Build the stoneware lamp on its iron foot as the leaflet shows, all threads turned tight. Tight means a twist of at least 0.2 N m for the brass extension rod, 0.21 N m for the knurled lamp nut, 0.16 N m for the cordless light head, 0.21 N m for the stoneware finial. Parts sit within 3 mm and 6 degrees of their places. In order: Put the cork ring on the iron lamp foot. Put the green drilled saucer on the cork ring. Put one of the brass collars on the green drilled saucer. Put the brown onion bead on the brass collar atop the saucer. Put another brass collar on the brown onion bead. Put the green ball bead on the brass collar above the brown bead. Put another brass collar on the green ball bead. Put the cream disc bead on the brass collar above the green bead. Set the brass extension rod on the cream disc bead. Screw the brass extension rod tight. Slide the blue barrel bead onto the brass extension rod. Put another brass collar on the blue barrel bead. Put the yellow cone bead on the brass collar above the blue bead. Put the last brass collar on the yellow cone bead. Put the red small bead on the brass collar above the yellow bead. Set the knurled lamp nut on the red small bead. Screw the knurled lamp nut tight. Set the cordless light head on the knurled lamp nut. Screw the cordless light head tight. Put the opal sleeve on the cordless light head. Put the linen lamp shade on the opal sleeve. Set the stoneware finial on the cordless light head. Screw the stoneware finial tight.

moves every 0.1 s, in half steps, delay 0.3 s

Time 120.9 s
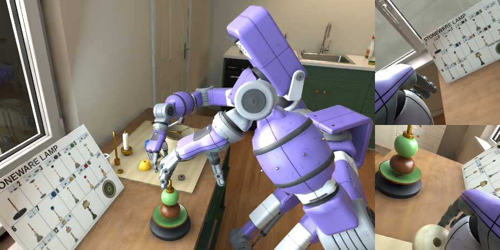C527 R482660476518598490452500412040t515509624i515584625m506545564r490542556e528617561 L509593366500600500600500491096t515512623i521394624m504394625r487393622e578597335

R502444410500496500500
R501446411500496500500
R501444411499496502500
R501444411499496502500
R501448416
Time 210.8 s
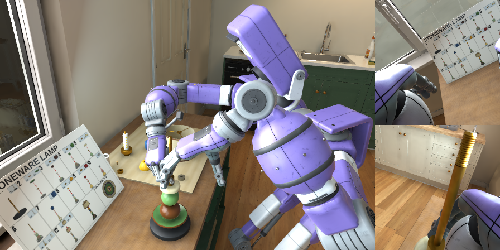C527 R494634420537592489472500404017t509529623i524560625m506563625r490543556e497597521 L509593366500600500600500491096t515512623i521394624m504394625r487393622e578597335

hold
R503500499
R503500499500504500500t514526491i497485494m500489495
R504500500500516500500e503484511
R504500500500526500500
R504500500501520498500
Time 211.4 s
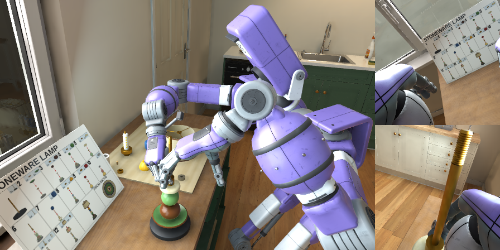C527 R493634420537592488470499404017t511529623i524561626m506561625r490543556e497597522 L509593366500600500600500491096t515512623i521394624m504394625r487393622e578597335

Rt516525490i497484493
R504500497
hold
hold
Rt509513497i498491497m499494497
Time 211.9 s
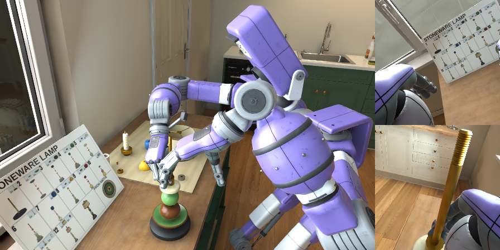C527 R493634420535592483458500409017t510530623i524561626m506561625r490543556e498594524 L509593366500600500600500491096t515512623i521394624m504394625r487393622e578597335

Rt500500501i499500500m500499500
Rt500499500i500501500m500501500
Rt501499500i500502500m500502500
Rt502499500i500502500m500503500
Rt502498500i500503500m500503500
Rt503495500i500507500m500506500r500498504
Rt504495501r500499505
